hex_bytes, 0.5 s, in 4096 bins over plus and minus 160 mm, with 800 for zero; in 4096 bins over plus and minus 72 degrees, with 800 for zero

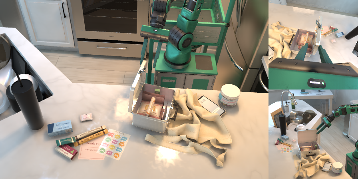R 71 831 978, -22 70 -68, -97 -7 24, 49. Camera 1050, 1 72 70, 100 -1 0

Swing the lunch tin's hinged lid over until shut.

80C4B49237F580731C9D8
